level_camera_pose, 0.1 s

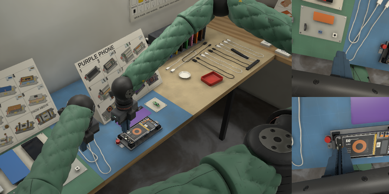R -85 917 913, 0 100 1, 62 -1 78, 9. L -226 852 754, -11 99 11, 72 0 69, 0. Base. Camera 994, 0 64 77, 100 0 0
R479729478500600501562499578009 L444713438489599511572500569000 B500500500

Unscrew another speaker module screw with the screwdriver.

R479730479500600500516500599000
